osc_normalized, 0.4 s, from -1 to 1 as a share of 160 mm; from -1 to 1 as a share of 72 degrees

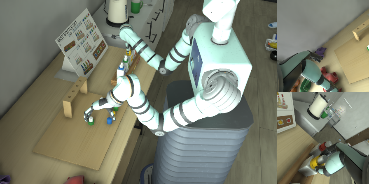R 337 -517 932, 2 1 -100, -41 -91 -2, 20, tips 12 21 104, 20 56 106, 5 52 104. L 455 214 1103, 0 0 -100, -100 0 0, 81, tips 13 10 103, 18 -89 104, 3 -89 105. Base. Camera 390 990 1926, -7 -75 -66, -100 2 7

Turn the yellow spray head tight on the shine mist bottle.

[-0.005, 0.005, -0.004, -0.004, 0.002, -0.256, 0.89, 0.000, 0.000, 0.000, 0.000, 0.000, 0.000, 0.000, 0.000, 0.000, 0.000, 0.000, 0.000, 0.000, 0.000, 0.000, -1.00, 0.000, 0.000, 0.000, 0.000, 0.000, 0.000, 0.000, 0.000, 0.000, 0.000, 0.000, 0.000]
